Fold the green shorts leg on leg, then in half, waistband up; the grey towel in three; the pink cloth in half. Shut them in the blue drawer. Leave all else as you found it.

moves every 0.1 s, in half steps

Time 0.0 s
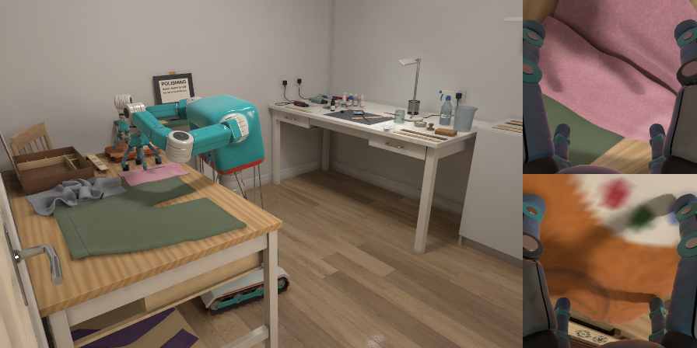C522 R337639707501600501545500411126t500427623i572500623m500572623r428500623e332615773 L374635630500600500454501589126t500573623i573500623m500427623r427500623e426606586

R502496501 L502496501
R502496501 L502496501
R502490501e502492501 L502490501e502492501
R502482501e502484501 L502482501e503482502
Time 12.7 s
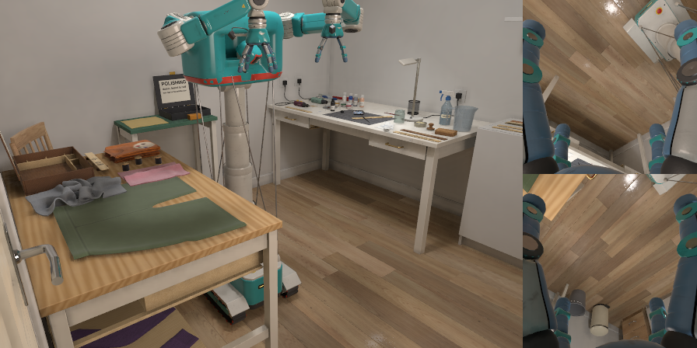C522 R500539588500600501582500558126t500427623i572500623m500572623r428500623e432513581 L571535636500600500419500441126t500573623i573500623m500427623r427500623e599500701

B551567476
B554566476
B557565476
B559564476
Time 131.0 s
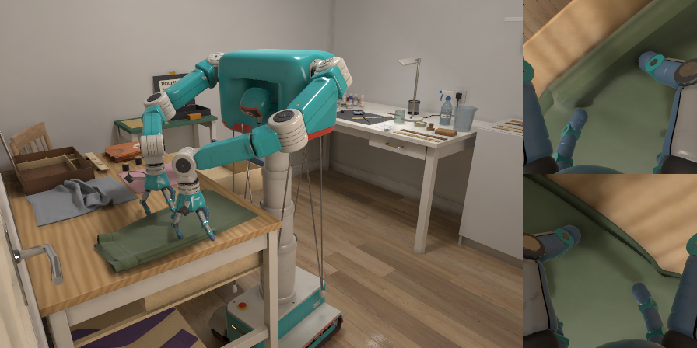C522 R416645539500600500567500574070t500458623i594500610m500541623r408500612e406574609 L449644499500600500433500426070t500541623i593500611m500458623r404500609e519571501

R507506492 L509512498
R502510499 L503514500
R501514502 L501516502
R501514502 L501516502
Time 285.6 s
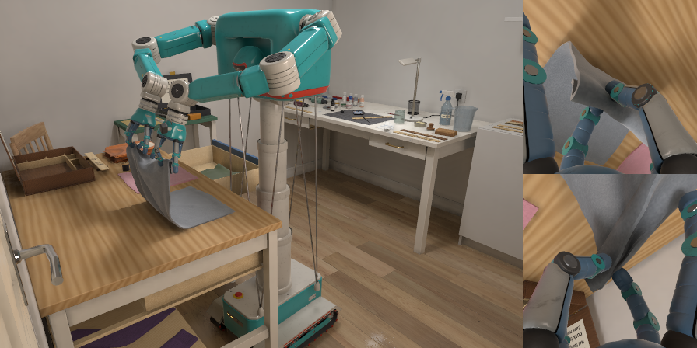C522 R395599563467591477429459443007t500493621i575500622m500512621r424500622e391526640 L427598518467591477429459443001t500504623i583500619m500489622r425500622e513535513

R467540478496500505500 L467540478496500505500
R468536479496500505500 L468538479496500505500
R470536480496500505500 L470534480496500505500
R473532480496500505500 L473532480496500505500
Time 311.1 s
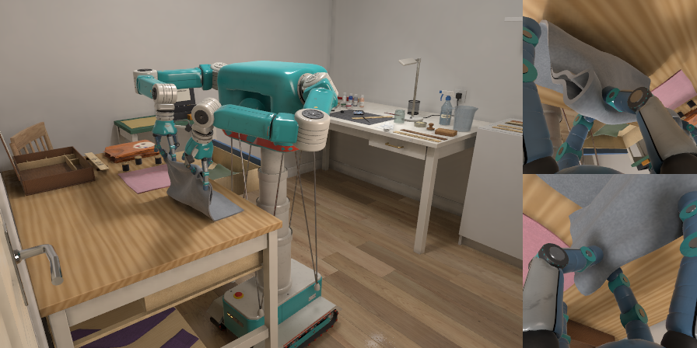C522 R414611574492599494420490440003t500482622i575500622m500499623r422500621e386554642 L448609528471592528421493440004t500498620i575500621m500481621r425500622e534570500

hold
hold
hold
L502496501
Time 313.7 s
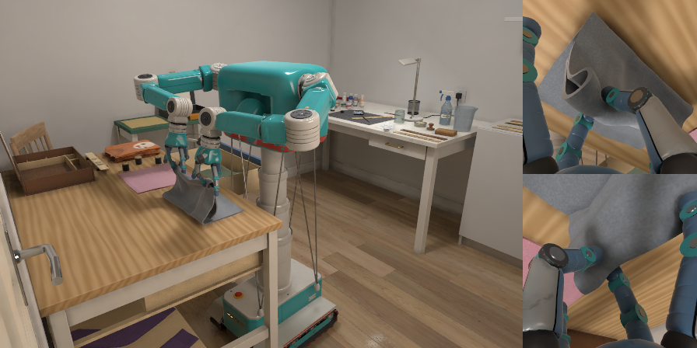C522 R422624580484598488422480441003t500483622i575500622m500499623r422500621e386560642 L455622533481598493422480441004t500498621i575500621m500481621r425500622e528571502

R531530523495500506500 L531530523489500501500
R529530521495500506500m500478484 L531530523490500502500
R529532521496500507500 L529532521492500504500
R529532521496500507500 L528532523493500505500
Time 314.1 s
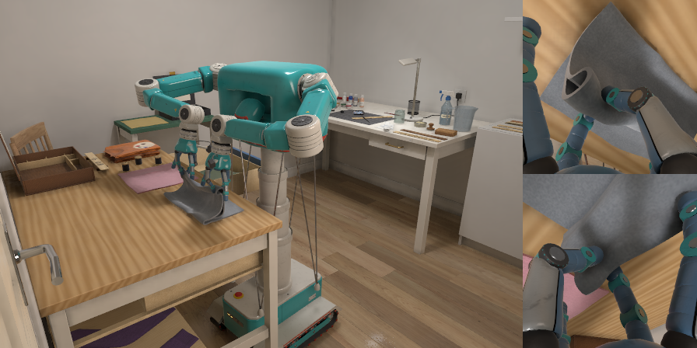C522 R428631584479596485423474442003t500483622i575500622m500499624r422500621e387566641 L461630538479597485422475443004t500498621i575500621m500481620r425500622e530576502

R527530520495500506500 L528530523495500506500
R525528520495500506500 L529528521496500507500
R525528520496500505500 L526526519498500506500
R523526519496500505500 L523526519496500505500e509516502
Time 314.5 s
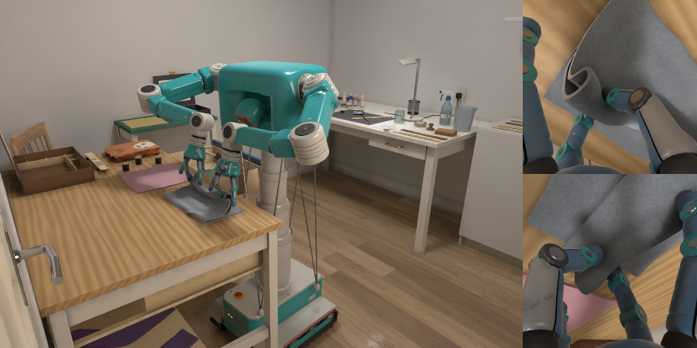C522 R433638588474595482424469443003t500483622i575500622m500499624r422500621e389571640 L467637542475595482423469444004t500498621i575500621m500481620r425500622e534581503

R522524518496500505500e512518489 L523524519495500506500
R520522517495500506500 L520520517496500507500
R518518515495500506500 L520516514498500506500
R515514513496500505500 L515514513496500505500
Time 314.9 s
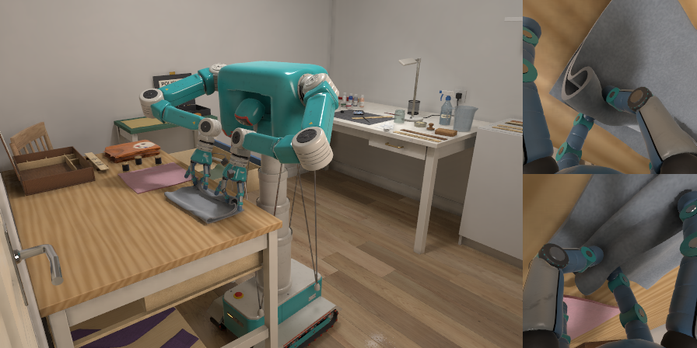C522 R438644591471593478426464444003t500483622i575500622m500499624r422500621e392576638 L471642545471593480425464445004t500499621i575500621m500481620r425500622e536585504

R509506508 L510506510
Lt500488492
R502498501
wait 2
Lm500516492
hold
R499498502
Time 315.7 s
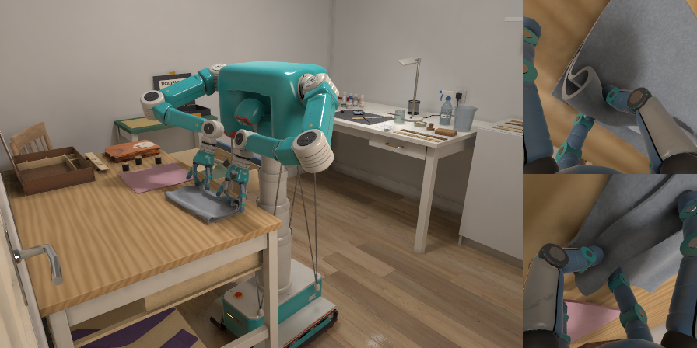C522 R438645592470593478426462444003t500483622i575500622m500499624r422500621e392577637 L472644546470593479425463445004t500498621i575500621m500481620r425500622e536586504

hold
hold
hold
R505498504503500497500t500511494i502500499m500482486r499500499 L506498502503500497500t500491493i502500500m500515493r498500499
R512500507506500492500t500505498i510500495m500497495r492500495 L512500507506500492500t500503499i508500496m500508498r490500494
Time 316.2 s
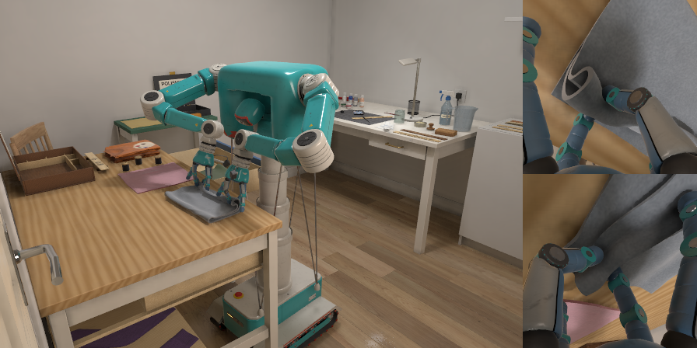C522 R439645593471593478426463444003t500483622i575500622m500499624r422500621e392577638 L472644546471593479425464445004t500499621i576500621m500481620r425500622e536586504

R518500512509500489500t500498501i518500489m500516499r489500493 L518500512509500486500t500518502i515500492m500500502r486500492
R524500518511500486500t500495502m500522500r489500493 L524500518510500485500t500521502i515500490m500497503r482500488
R529498521510500485500t500494502i511500492m500522499r489500492 L527498520510500485500t500520501m500495502
R531498523510500485500i507500494m500515500r491500493 L532498521509500486500t500511500i505500495m500496501r491500493
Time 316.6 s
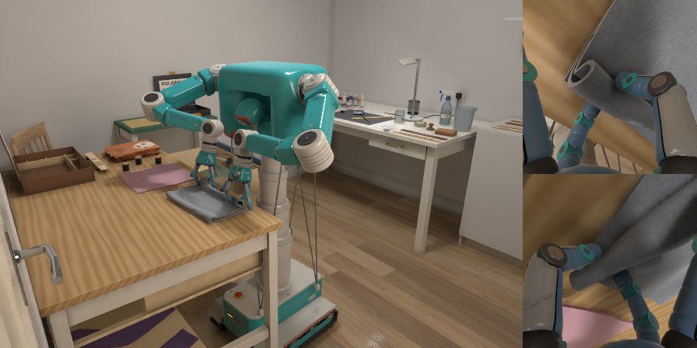C522 R444646596480597485423475442024t500479623i592500612m500517623r411500614e392579639 L477644550481597486422476442026t500519623i591500613m500480623r408500612e536586504

R529496521510500488500t500499500i505500496m500506500r493500495 L529496521509500486500t500503500i507500494m500498500
R527496520509500489500m500501501 L526494519509500489500
R521496515508500491500 L521494515508500491500
R515494510504500493500 L515494510504500493500i502500498
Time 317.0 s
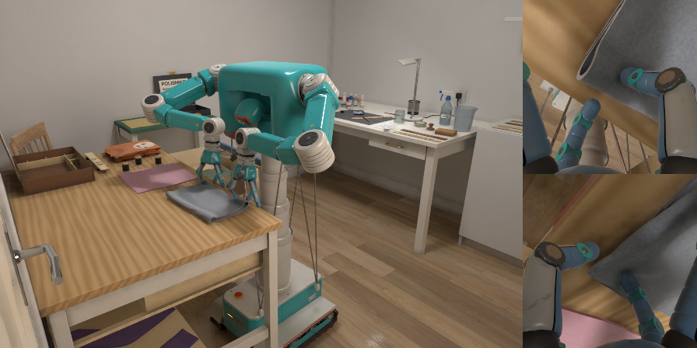C522 R449646600488599492421486440031t500478623i597500608m500523623r404500609e393581639 L483644554489599492420486441031t500522623i596500609m500478623r403500608e537587504

R509494505m500499500 L508496506
R503496503501502498500 L503496503501500498500
hold
hold
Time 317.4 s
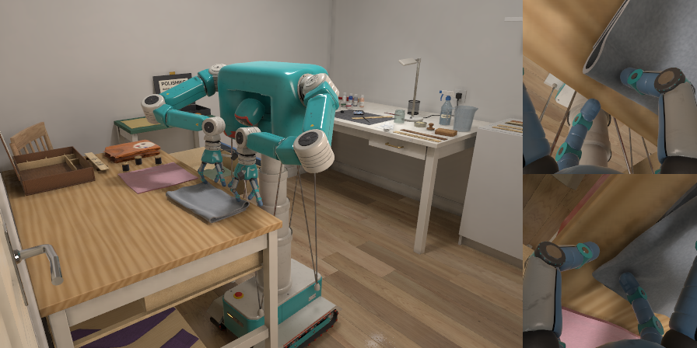C522 R450646601490599493420488441031t500478623i597500608m500522623r404500609e393581639 L484644554491599493420488441031t500522623i596500609m500478623r403500608e537586504

R496470499501500498500e493476496 L497470497501500498500
R493448496504498495500 L494448495504500495500
R495458496 L493458496
R500482500501500498500
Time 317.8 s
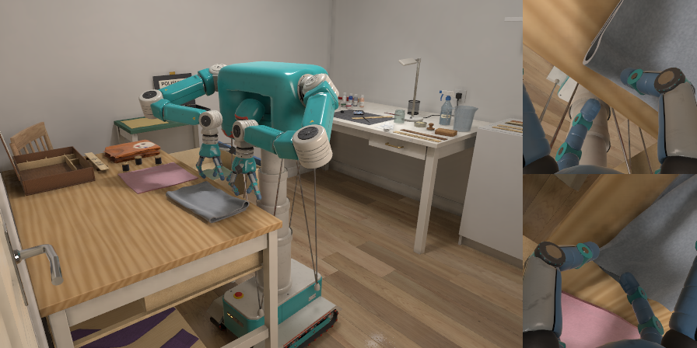C522 R449639600492600495420491440031t500478623i597500608m500522623r404500609e391576639 L483637554493600495420491441031t500522623i596500609m500478623r403500608e535582503

R502494501 L502496501
hold
L502496501
hold
R492490494501500498500t500491500m500508500 L491488495501500498500t500509500m500491500
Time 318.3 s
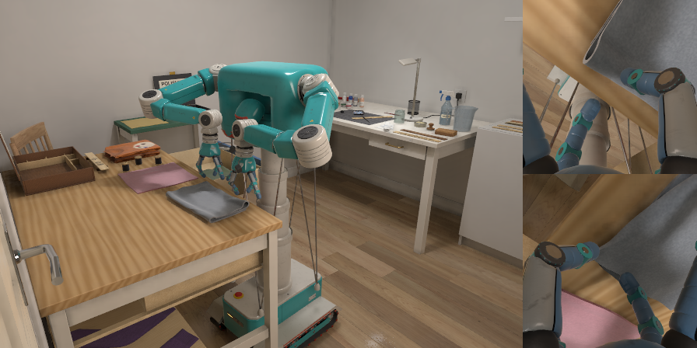C522 R449639600492600495420491440031t500478623i597500608m500522623r404500609e391576639 L483637554493600495420491441031t500522623i596500609m500478623r403500608e535582503

R477476481t500483500m500517500 L476476482503500497500t500517500m500483500
R459466468503500497500t500484500m500517500 L457468470501500496500t500516500m500484500
R448464459504500495500 L445466462501500496500
R442472454504500495500t500496500 L438474459504500495500t500504500e472470500
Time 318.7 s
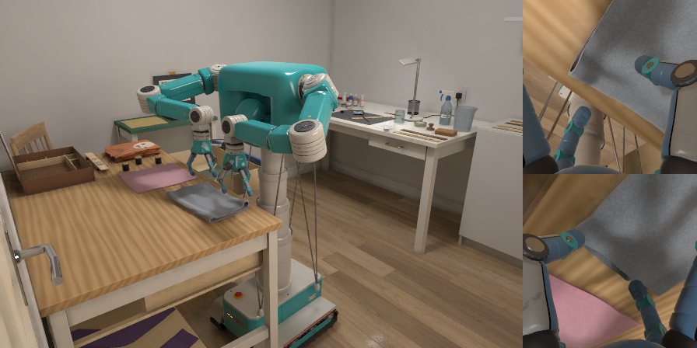C522 R441633594495600497420494440063t500462623i597500608m500538623r404500609e388571641 L475632548496600497420495441062t500538623i596500609m500463623r403500608e531578502

R437484450502500494500 L433486452504500495500
R436496449502500494500 L431498451501500496500m500499500
R436506449503500497500 L432506454503500497500
R442512454501500498500 L438512459
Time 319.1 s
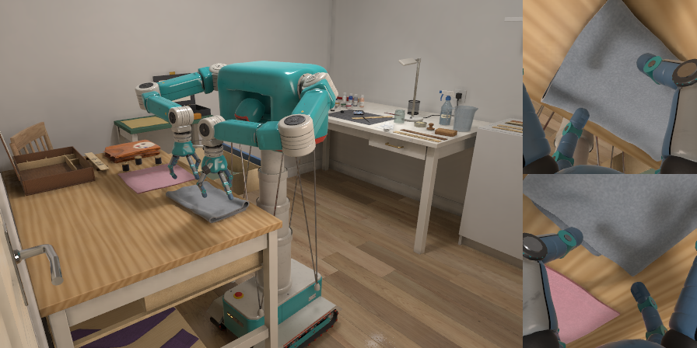C522 R429632584499600499420498440066t500461623i597500608m500540623r404500609e387569643 L462631539499600499420499441065t500539623i596500609m500461623r403500608e524575504

R452516460501500498500 L448516465501500498500
R466514475 L465514476
R485504490 L485506490
R498498499 L498498499
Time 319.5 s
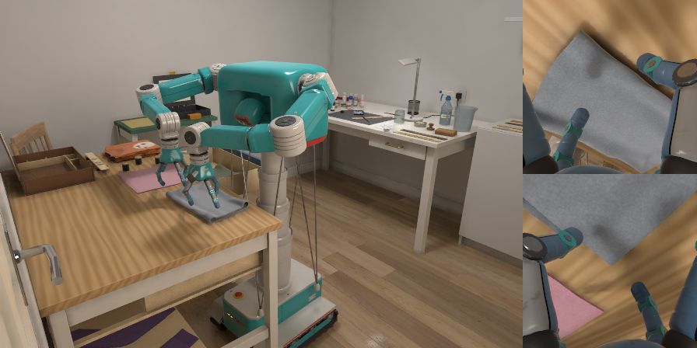C522 R420636577500600500420500440066t500461623i597500608m500540623r404500609e388570642 L452634532501600501420501441065t500539623i596500609m500461623r403500608e519576506

hold
hold
hold
R503508497503500497500m500499500 L506508502503500497500t500499500m500501500
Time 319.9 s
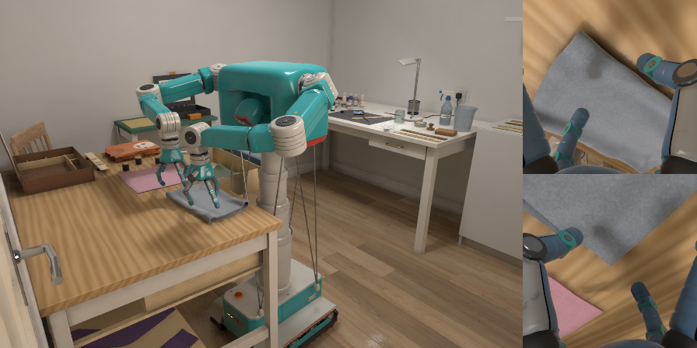C522 R420636577500600500420500440066t500461623i597500608m500540623r404500609e388570641 L452634533500600501420501441065t500539623i596500609m500461623r403500608e519576506

R502518494505498494500t500504499i499500501m500494499 L512518502505498494500t500495499i499500501m500507499r502500502
R502528491506496492500t500502500i499500500m500498500 L513526500506496492500t500499500i501500500m500501500r501500500
R502530491508496491500t500505499i499500501m500494499 L513530500506496492500t500496499i499500501m500506499r501500501
R504532493508496491500t500499500i500500499m500501500 L512532502505496491500t500501500i500500499m500498500r500500499
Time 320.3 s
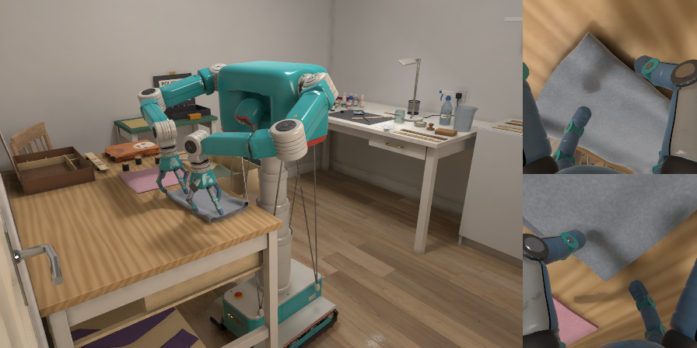C522 R420642575506600505422508438058t500464623i596500609m500536623r404500609e390574639 L455641533506600505421508439058t500536623i595500609m500465622r406500610e520579507

R505534494506496492500i501500499 L512532502505496491500r498500498
R505530497504496493500t500498501 L509528502505496494500i502500498m500497501
R504524498 L507522504504498495500r497500497
R504512501501498498500 L506512502
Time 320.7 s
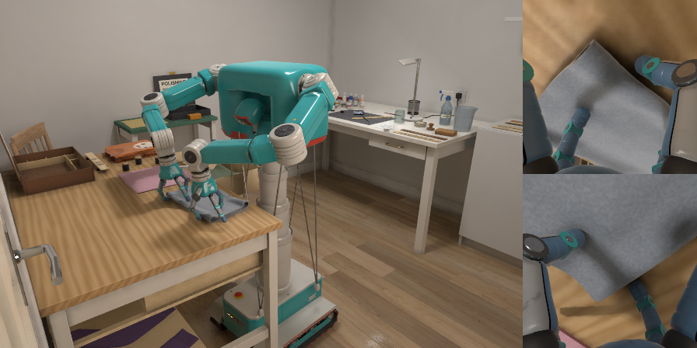C522 R421648574510599508423513437062t500462623i596500608m500537623r404500609e393578637 L456646533511599509423514438061t500537623i594500611m500462623r406500610e519582508

R502502501
L501498498500498500500i503500497
Rm500501501 L500498500
hold
Li503500497
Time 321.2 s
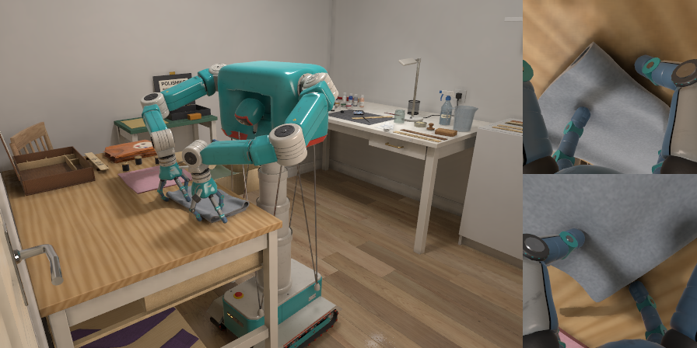C522 R421649574510599509424513437061t500462623i596500608m500537623r404500609e393579637 L456647533511599509424514437061t500537623i594500610m500463623r406500610e519583508

hold
R502498501 L500494500
R500492500m500502501e497490497 L498488499t500501501m500499500
R498490499 L498486499
R499490502
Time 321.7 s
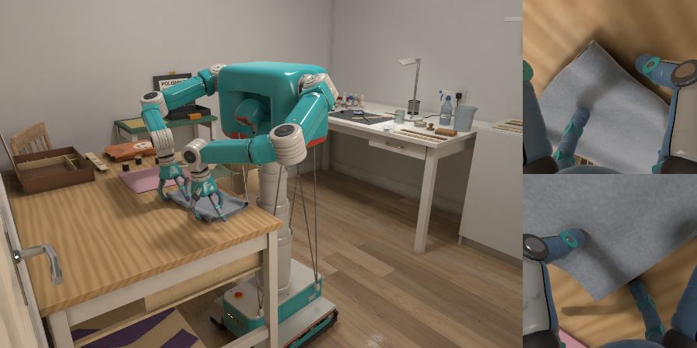C522 R421648574510599509424514437063t500462623i596500608m500538624r404500609e393577636 L456646533511599509424514437063t500538624i594500610m500462623r406500610e519582508

Rm500499500 Lt500499500
Rt500500499
Lm500501500
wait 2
Rt500500501 L502500501
hold
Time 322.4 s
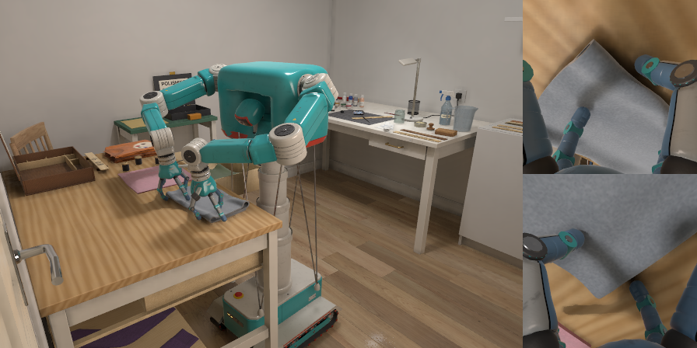C522 R421647574510599509424514437062t500462623i596500608m500538624r404500609e393577637 L456646533511599509424514437062t500537623i594500610m500462623r406500610e519582508

hold
hold
R497498497499500502500t500505500m500495500 L497498497499500502500t500495500i502500498m500504500r498500498
R493500496497500503500t500506500m500494500 L495498493497500503500m500505500
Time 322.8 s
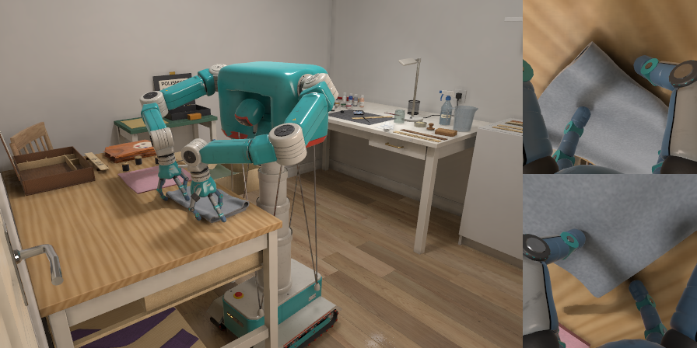C522 R421647574510599508424513437061t500463624i596500608m500537624r404500609e393577636 L456646532511599509424514437060t500537623i594500610m500463623r406500610e519582508

R494502498496500505500t500506500 L497500495496500505500t500494500m500505500
R497502500496500505500t500506500m500494500 L498502496496500505500t500495500m500505500
R502504501496500505500t500505499i499500501m500492498 L500506500496500505500t500498500m500503500
R502508501t500503500i500500501m500497500 L502506501t500495498i502500498m500508498r498500498
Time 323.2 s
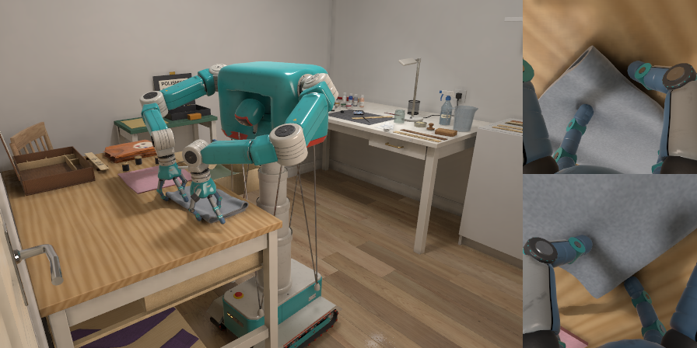C522 R420649573506600506423509436044t500471623i596500608m500528623r404500609e393577637 L455647531507600506423509437049t500530623i594500611m500468623r406500611e520582508

Rm500499500 L502504501t500499500i503500498m500504500r497500498
Rt500501500 Lt500495498i502500498m500507498r498500498
Lt500491497i499500500m500513496r501500500
Ri501500499 Lt500488496i495500504m500518494r505500504
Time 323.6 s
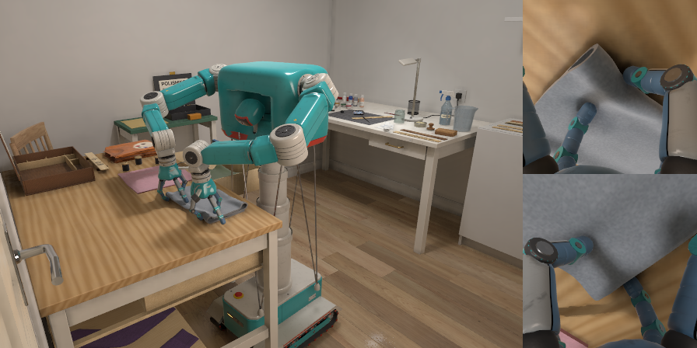C522 R420649573507600506423509436044t500471623i595500610m500528623r404500609e393577637 L455647531507600506423509437034t500523621i594500611m500475621r407500611e520583508

Rm500501500 Li495500504m500514496r505500504
Lt500497500i495500504m500506499r505500504
Li495500504m500500501r505500504
R500496500 L500494500t500502502i494500504m500497503r506500504
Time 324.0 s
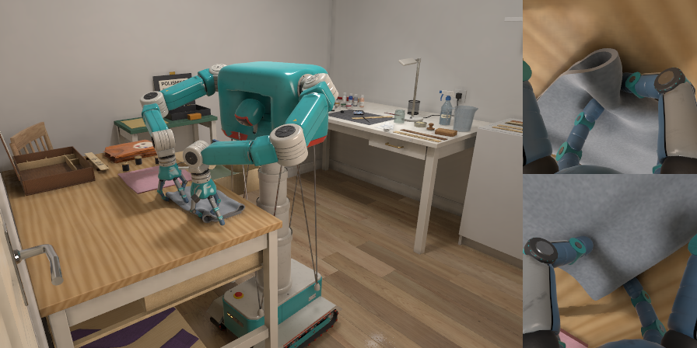C522 R420649573507600506423509436044t500471623i595500610m500528623r404500609e393577637 L455648531507600506423509437021t500518620i588500615m500484619r412500615e520583508

R500488500m500501500 L500486500t500502502m500496503
R500480500t500501500 L498476499i498500501m500495503r502500501
R498474499 L497472497t500501501i501500499r499500499
R497472497 L493472496i504500498r496500498
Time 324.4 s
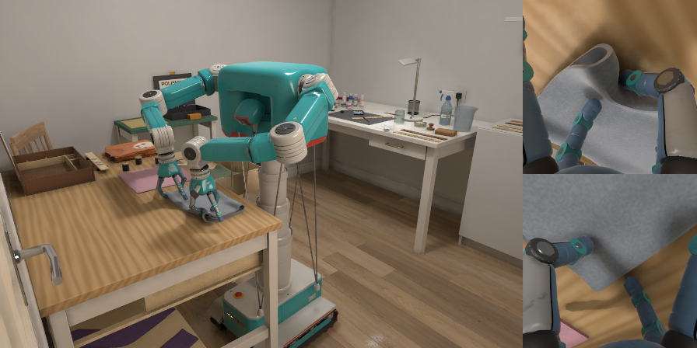C522 R419646573506600506423509436044t500472623i595500610m500529623r404500609e392576637 L454644531507600506423509437027t500520622i585500617m500479622r415500617e519581507

R495476496 L491478495t500507501i511500492m500494501r489500492
R496484499t500499500 L492484494t500509501i510500492m500492501r490500492
L497492497i506500495r494500495
Li503500497m500496501r497500497
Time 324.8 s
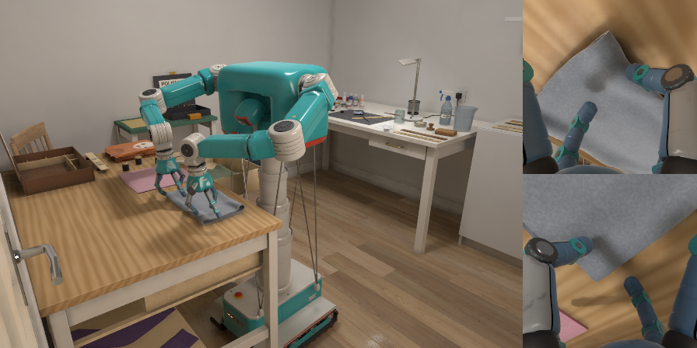C522 R418643573506600506423509436045t500471623i595500610m500529623r404500609e392574637 L453641530507600506423509437042t500528623i594500611m500472623r406500611e518579507

Li503500497r497500497
hold
R500500500 L498500499i502500498r498500498
R501504498500502500500 L494502495500502500500
R503510500500504500500 L492506494500504500500
